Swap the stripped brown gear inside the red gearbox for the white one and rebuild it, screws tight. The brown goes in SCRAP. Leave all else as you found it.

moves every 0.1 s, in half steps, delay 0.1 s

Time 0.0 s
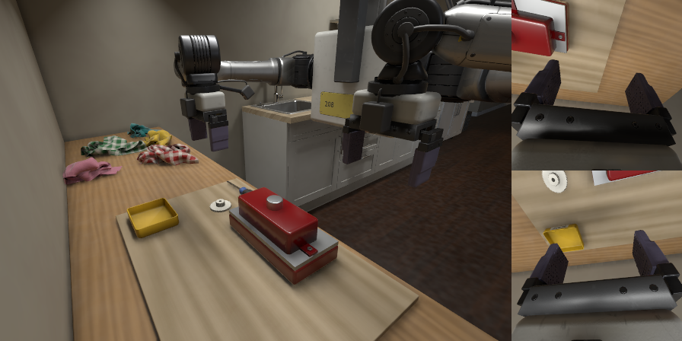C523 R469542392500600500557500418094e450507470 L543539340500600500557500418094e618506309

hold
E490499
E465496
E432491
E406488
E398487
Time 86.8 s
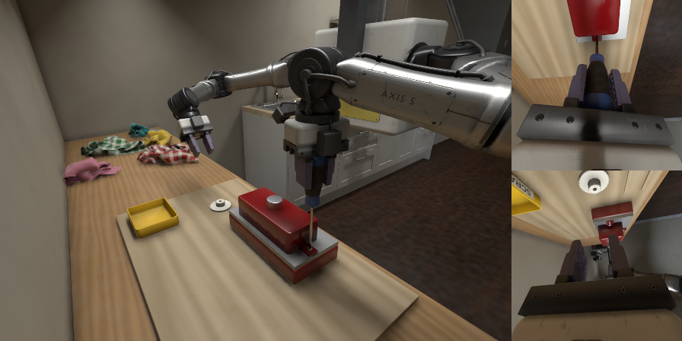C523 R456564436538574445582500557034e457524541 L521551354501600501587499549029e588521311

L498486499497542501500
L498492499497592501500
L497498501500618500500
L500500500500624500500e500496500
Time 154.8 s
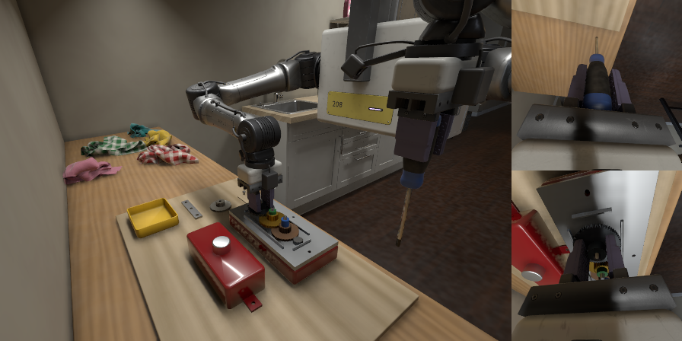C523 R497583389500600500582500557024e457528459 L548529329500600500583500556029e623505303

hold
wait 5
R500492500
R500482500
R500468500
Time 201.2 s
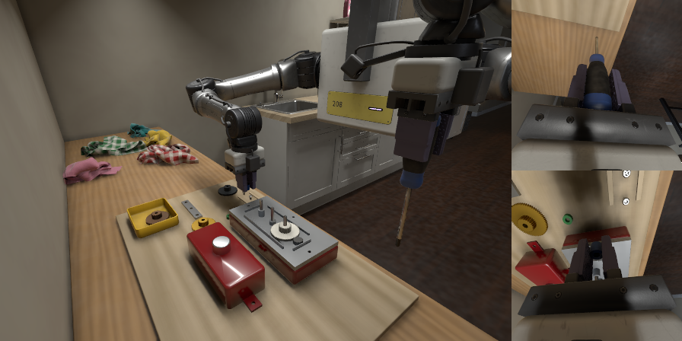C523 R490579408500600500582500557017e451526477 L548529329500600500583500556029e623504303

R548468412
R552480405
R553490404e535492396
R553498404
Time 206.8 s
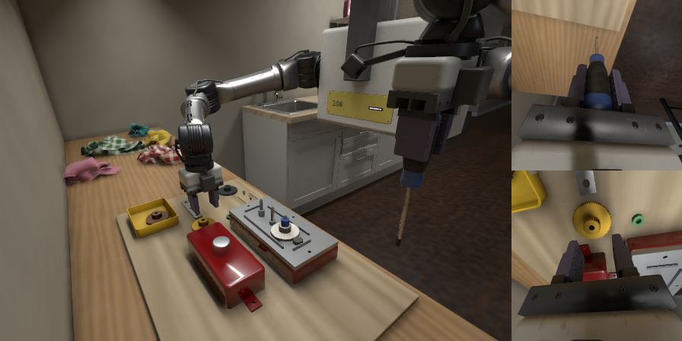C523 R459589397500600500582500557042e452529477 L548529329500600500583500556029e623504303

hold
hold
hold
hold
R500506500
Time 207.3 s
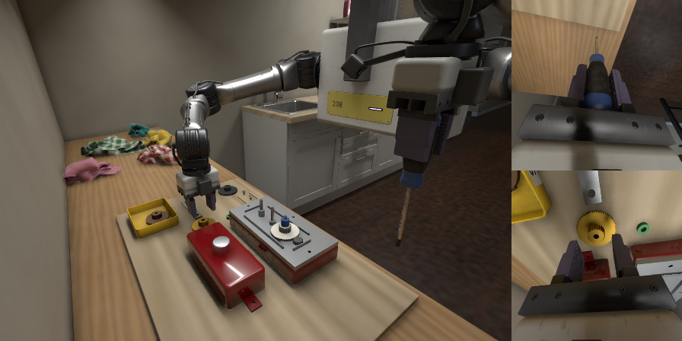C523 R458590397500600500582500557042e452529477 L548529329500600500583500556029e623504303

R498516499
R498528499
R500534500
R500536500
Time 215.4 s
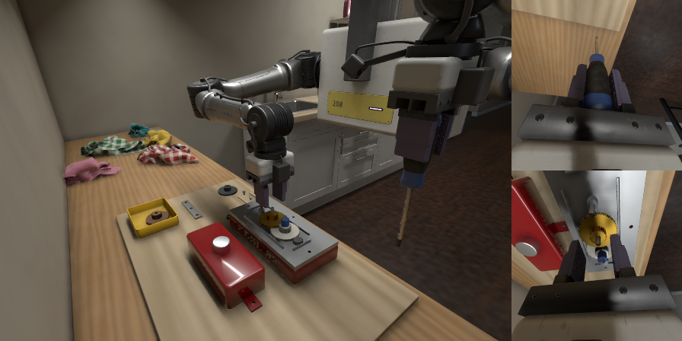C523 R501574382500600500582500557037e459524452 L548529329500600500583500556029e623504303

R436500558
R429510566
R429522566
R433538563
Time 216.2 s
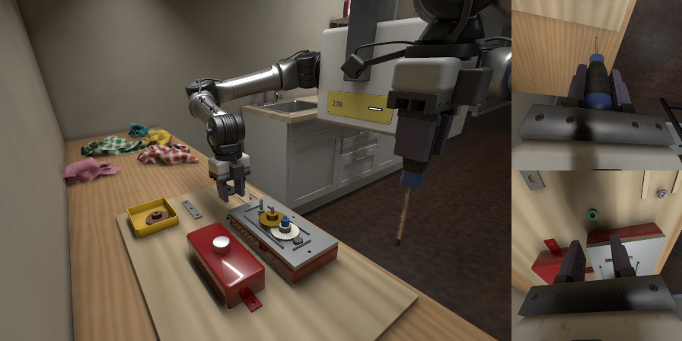C523 R476586405500600500582500557037e451528481 L548529329500600500583500556029e623504303

R491538509
R496518503
hold
hold
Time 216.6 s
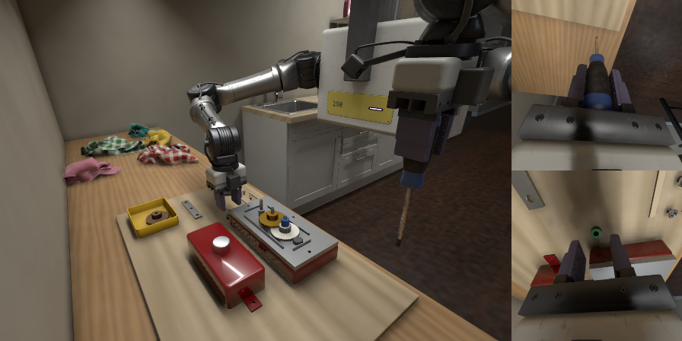C523 R475592406500600500582500557037e452531483 L548529329500600500583500556029e623504303

R501500498
R501502498
R500508500
R500516500
R500526500
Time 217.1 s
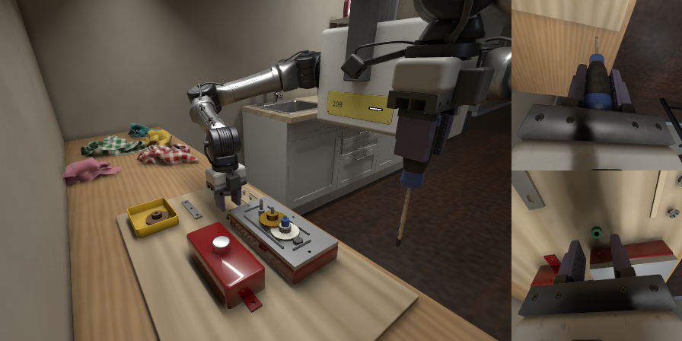C523 R475593406500600500582500557037e452532483 L548529329500600500583500556029e623504303

R500534500
R500536500
R500532500
R500522500
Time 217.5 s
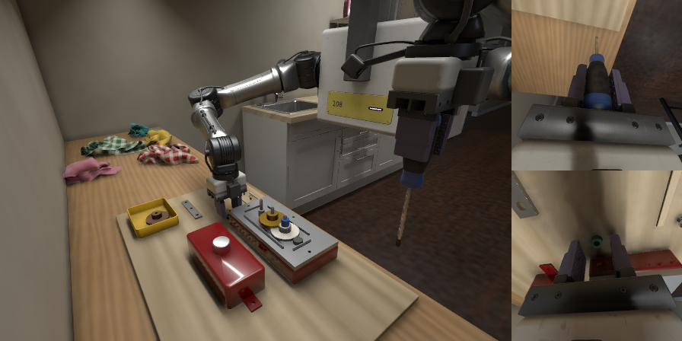C523 R475599406500600500582500557037e453535482 L548529329500600500583500556029e623504303

R500512500
hold
hold
R500500500498500499463
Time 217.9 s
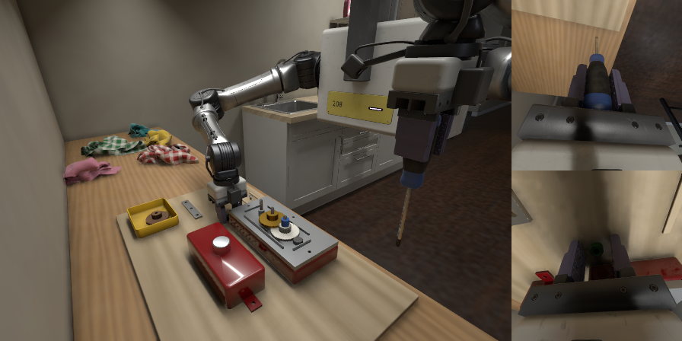C523 R475602406500600500582500557037e453536482 L548529329500600500583500556029e623504303

hold
hold
hold
hold
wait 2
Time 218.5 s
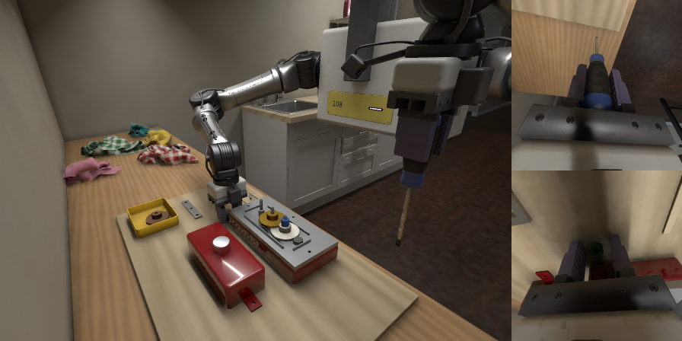C523 R475602406500600499582500557037e453536483 L548529329500600500583500556029e623504303

hold
hold
hold
hold
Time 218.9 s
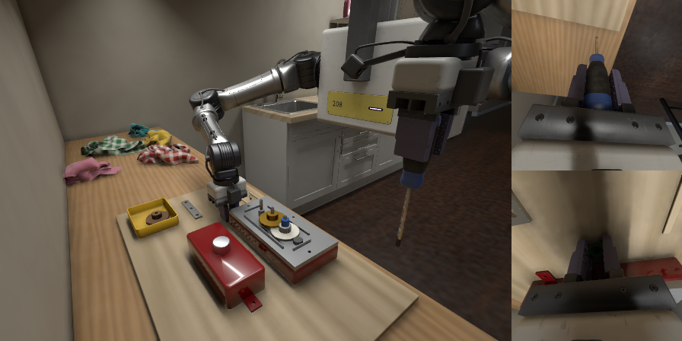C523 R475602406500600500582500557017e453536483 L548529329500600500583500556029e623504303

hold
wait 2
R500490500
R500478500
R498460499
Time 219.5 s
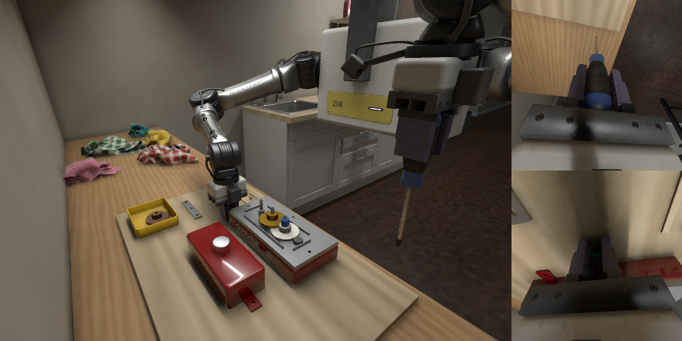C523 R475600406500600499582500557017e453535483 L548529329500600500583500556029e623504303

R498446499
R500438500
R503440499e492462498
R508444493e494466490
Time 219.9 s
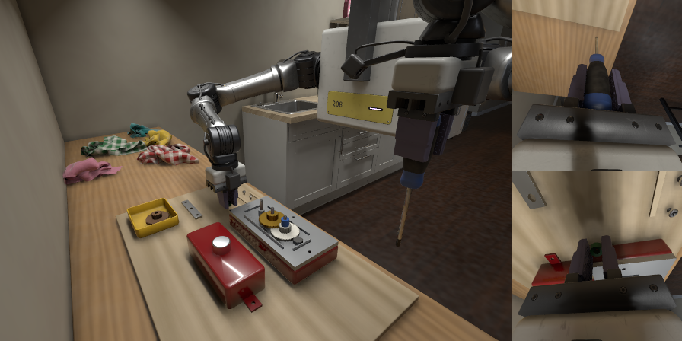C523 R475588406500600499582500557017e451529483 L548529329500600500583500556029e623504303

R519448483
R538450464
R554450448
R568456435
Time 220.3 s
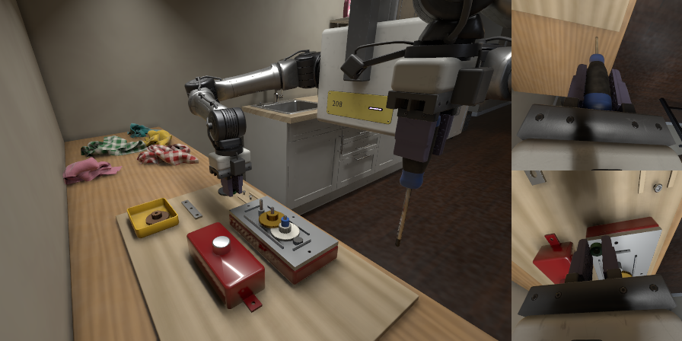C523 R482577399500600499582500557017e452525475 L548529329500600500583500556029e623504303

R575468430
R579484427
R576496428e532502408
R561506443e531500423
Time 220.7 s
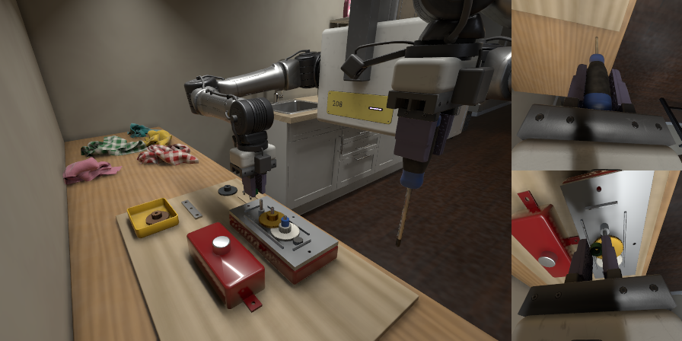C523 R498573385500600500582500557017e457524456 L548529329500600500583500556029e623504303

R546512459500500500500e526506446
R523514479
R509514491
hold
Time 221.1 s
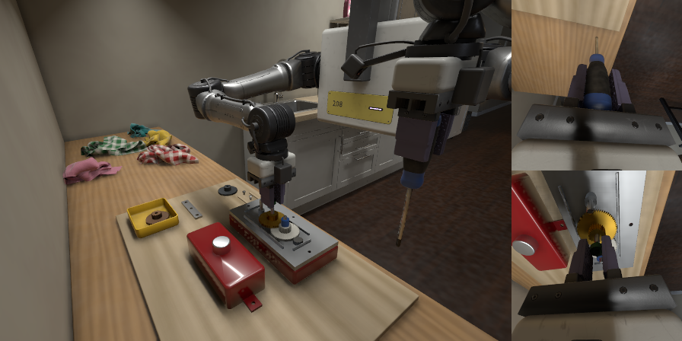C523 R504576379500600500582500557017e461526449 L548529329500600500583500556029e623504303

hold
hold
R499500502
hold
R499504502
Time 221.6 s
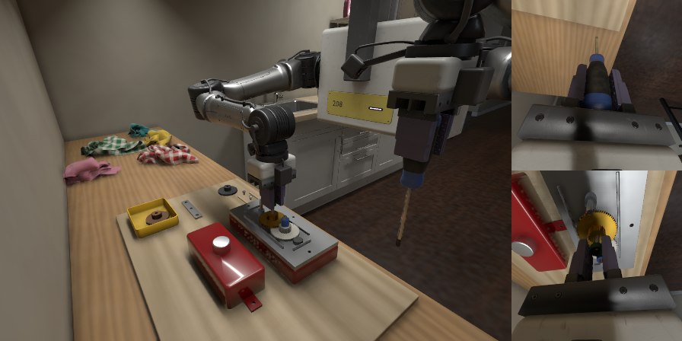C523 R504576379500600500582500557017e461526449 L548529329500600500583500556029e623504303

R499508502
R500510500
R500510500
R500510500
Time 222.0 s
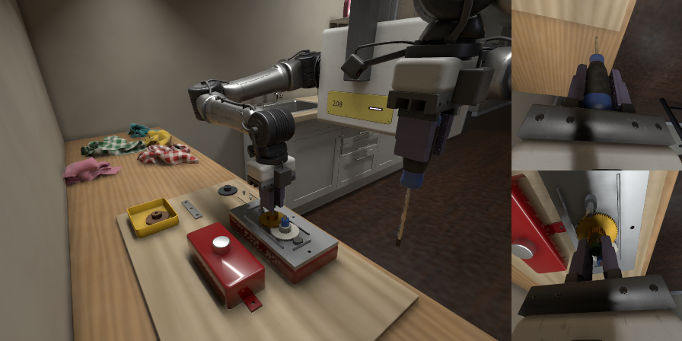C523 R504578379500600500582500557017e461527449 L548529329500600500583500556029e623504303

R500510500
R500508500
hold
hold
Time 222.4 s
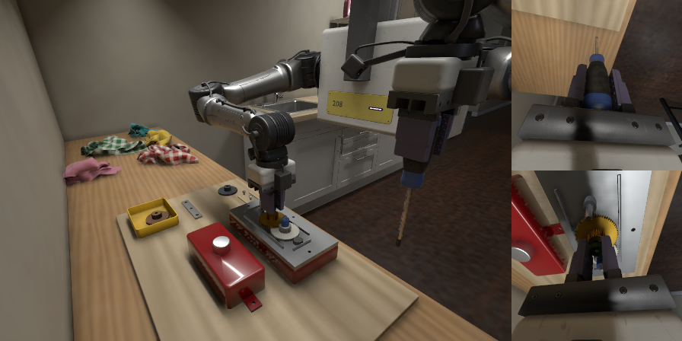C523 R504579379500600500582500557017e461528449 L548529329500600500583500556029e623504303

hold
R500502500
R500506500
R500508500
R500510500
R500508500
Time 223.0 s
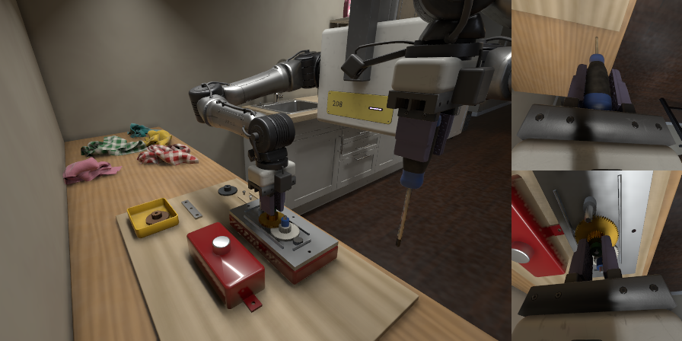C523 R504580380500600500582500557017e461529449 L548529329500600500583500556029e623504303

R500508500500500500513
hold
hold
hold
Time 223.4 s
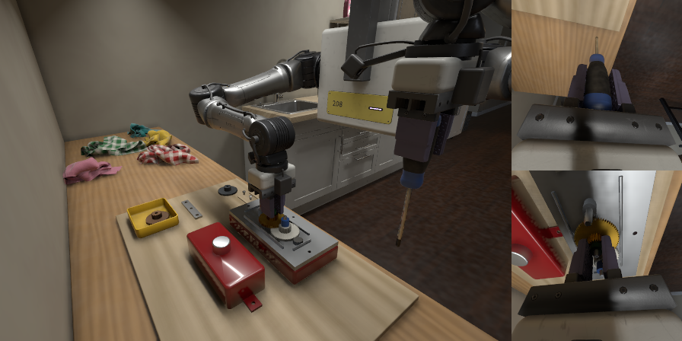C523 R504582380500600500582500557017e461529449 L548529329500600500583500556029e623504303

hold
hold
R500498500
R500492500
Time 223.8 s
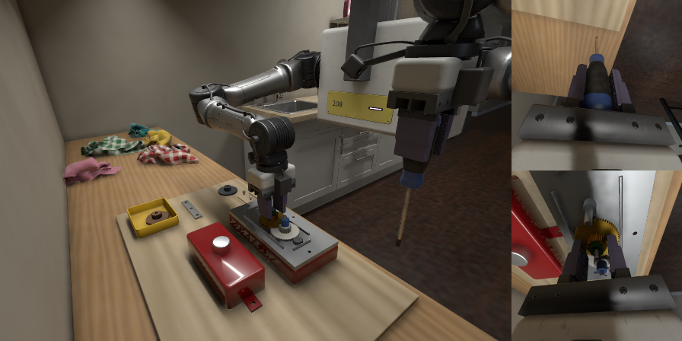C523 R504582380500600500582500557030e461529449 L548529329500600500583500556029e623504303

R500484500
R500474500
R497470501
R496472507
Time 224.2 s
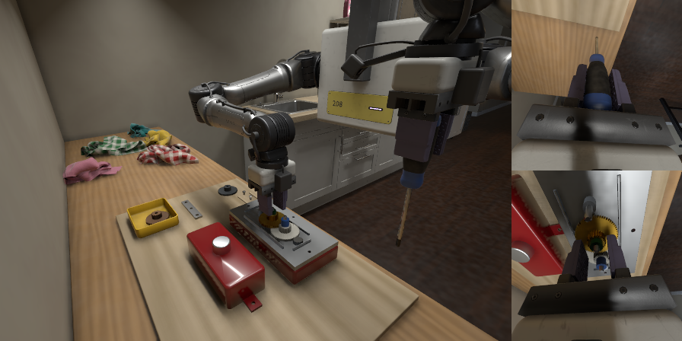C523 R504578380500600500582500557030e461527449 L548529329500600500583500556029e623504303

R493478517500500500512
R482484536
R471490557
R459500578
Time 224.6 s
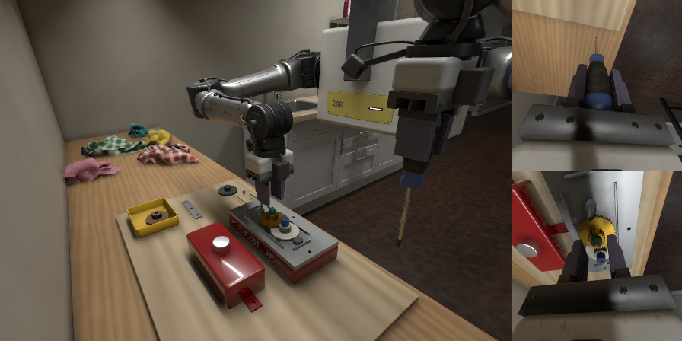C523 R501574385500600499582500557030e457525456 L548529329500600500583500556029e623504303

R455508589e468494594
R453518593
R454522591
R454528591
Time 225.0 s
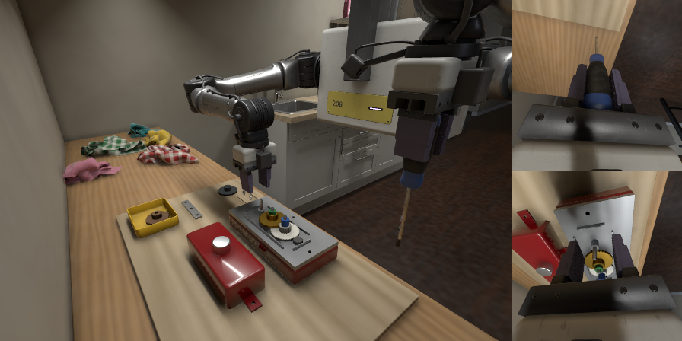C523 R492576402500600499582500557042e451525476 L548529329500600500583500556029e623504303

R456530592
R456532592
R454530591
R454530591
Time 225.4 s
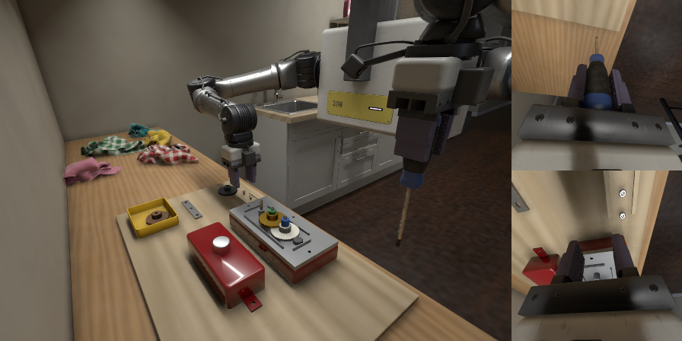C523 R483582421500600499582500557042e451526499 L548529329500600500583500556029e623504303

R454530591e516492603
R457530586
R460526576
R471520557
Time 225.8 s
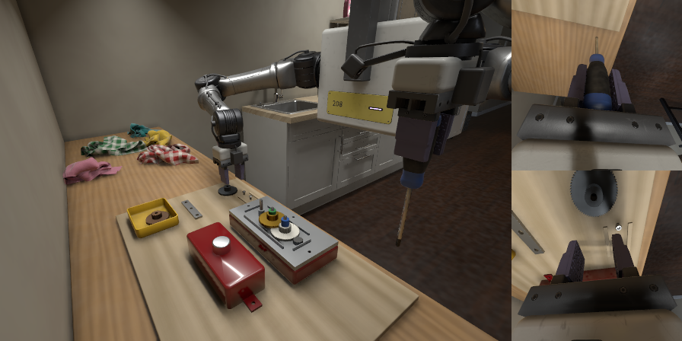C523 R473588439500600499582500557042e455525519 L548529329500600500583500556029e623504303

R481512538
R490506518
hold
hold
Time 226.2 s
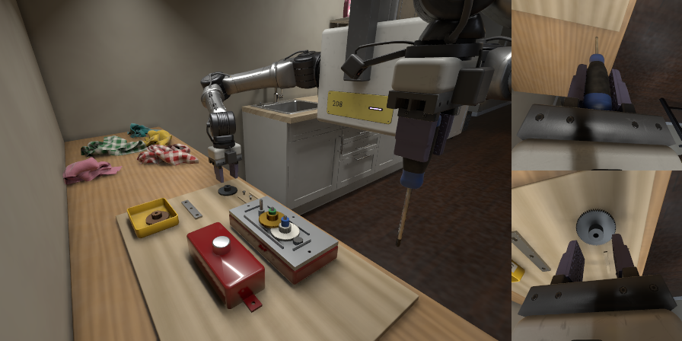C523 R470590446500600499582500557042e456525525 L548529329500600500583500556029e623504303

R500500500
R500502500
R500508500
R501516498
R501526498
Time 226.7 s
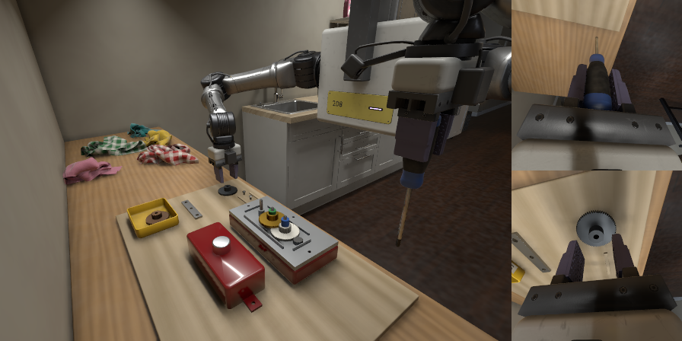C523 R470591446500600500582500557042e456525524 L548529329500600500583500556029e623504303

R498534499
R498534499
R500530500
R500522500
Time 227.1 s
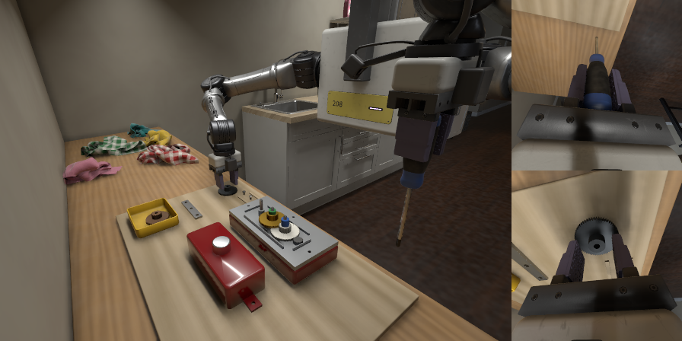C523 R470598446500600500582500557042e457529523 L548529329500600500583500556029e623504303

R500514500
hold
hold
R500500500500500500460
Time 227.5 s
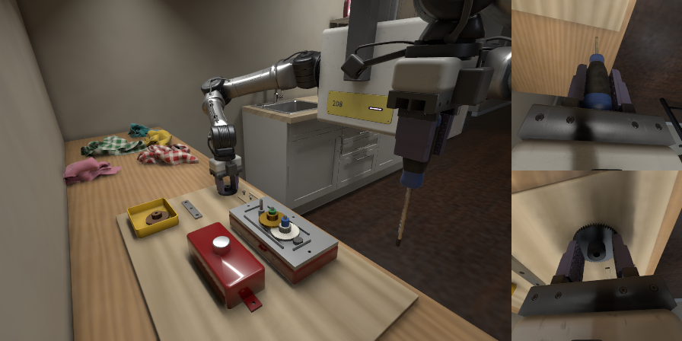C523 R470600446500600500582500557042e457529523 L548529329500600500583500556029e623504303

R500500500500500500460
R500500500500500500460
R500500500500500500463
hold
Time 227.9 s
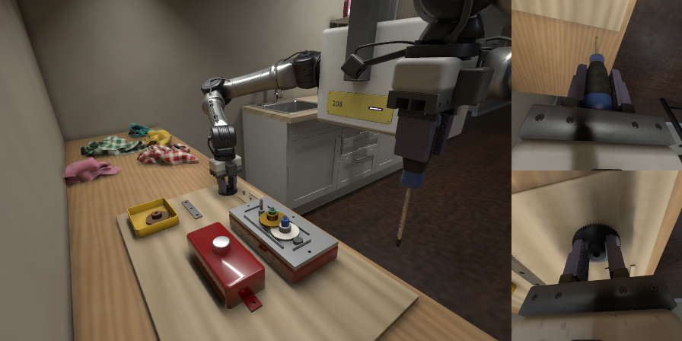C523 R470600446500600500582500557024e457529523 L548529329500600500583500556029e623504303

hold
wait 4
R500490500
R500480500
R501464494
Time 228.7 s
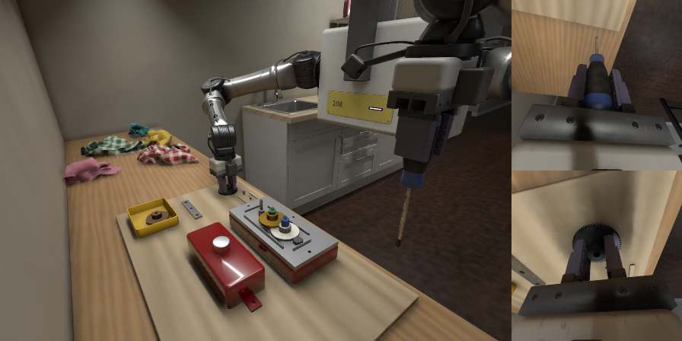C523 R470598446500600500582500557023e457529523 L548529329500600500583500556029e623504303

R505452487
R514446467e485478469
R525450447
R534456425
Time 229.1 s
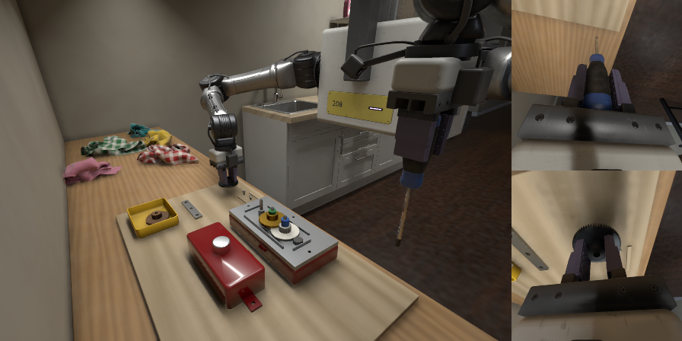C523 R473589440500600500582500557023e454525518 L548529329500600500583500556029e623504303

R538460414
R541462409
R543462410
R544462408
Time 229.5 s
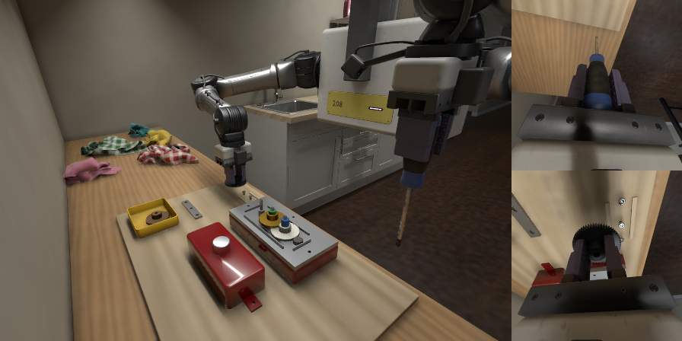C523 R481581422500600500582500557023e451525497 L548529329500600500583500556029e623504303

R544462408e498490392
R542464407e505482388
R541466409
R541476413
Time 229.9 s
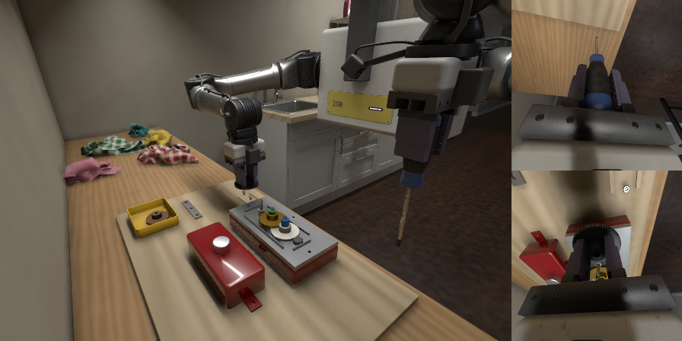C523 R490574403500600500582500557023e451523475 L548529329500600500583500556029e623505303

R540486419
R532500433
R521508454
R510514478
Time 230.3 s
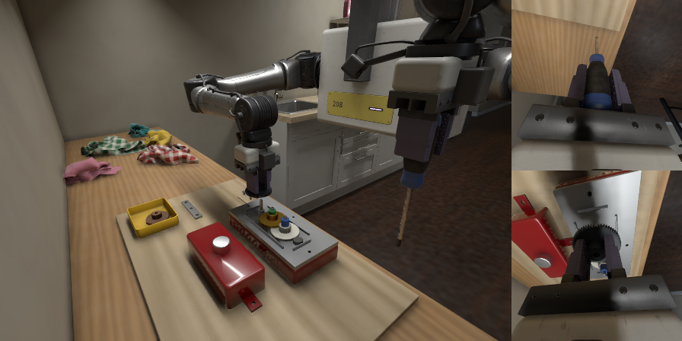C523 R497573389500600500582500557023e455524460 L548529329500600500583500556029e623504303

R504512493
hold
hold
hold
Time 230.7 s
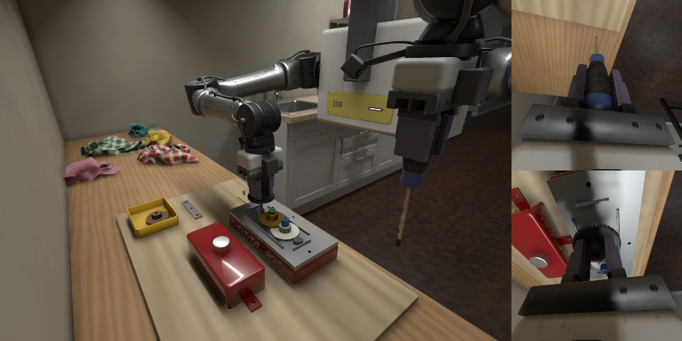C523 R498574389500600500582500557023e456525459 L548529329500600500583500556029e623504303

R499500502
hold
R497502501
R498506499
R500508500
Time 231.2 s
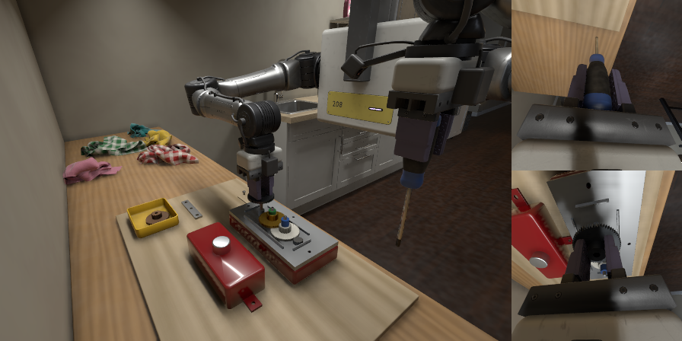C523 R497575389500600500582500557023e456525459 L548529329500600500583500556029e623504303

R500508500
R500508500
R500510500
hold
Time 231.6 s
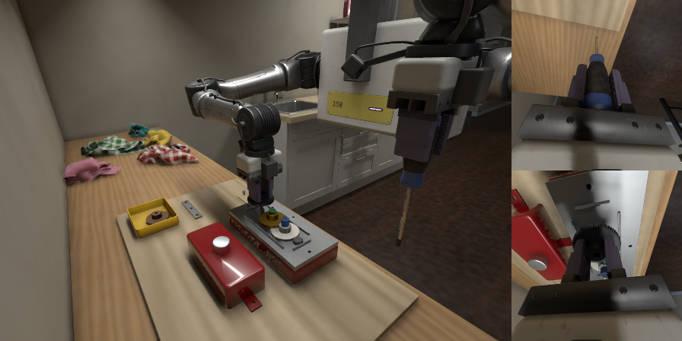C523 R498577389500600499582500557023e456526459 L548529329500600500583500556029e623504303

hold
hold
R497506501
R497514501
